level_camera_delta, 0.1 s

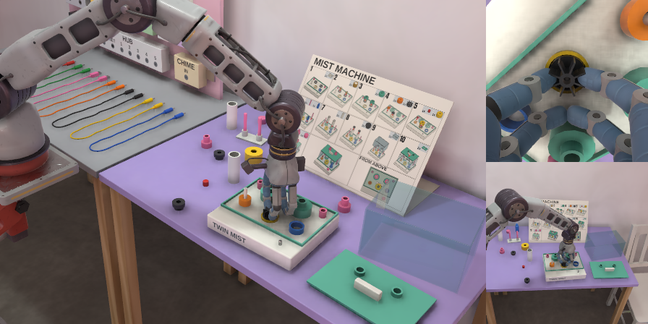R 102 814 1100, -1 100 -1, -23 1 97, 18, tips 19 -16 146, 18 18 146, -18 6 142, -18 -7 142. Base. Camera 1634, 1 53 85, 100 -3 0

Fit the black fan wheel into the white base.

R500501500500500500486t500508497i500487495m500499500r500501500
